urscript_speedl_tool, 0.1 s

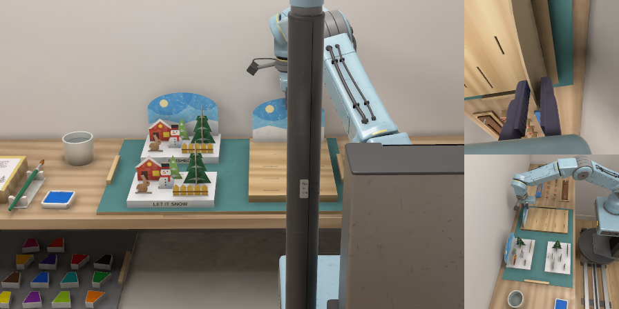R 128 708 1836, 1 100 0, 1 0 100, 15. Camera 846, -1 42 91, 100 2 0

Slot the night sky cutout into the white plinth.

speedl(in_tool([0.004, -0.004, 0.040, 0.00, 0.00, 0.00]), a=5)
rq_move(202)
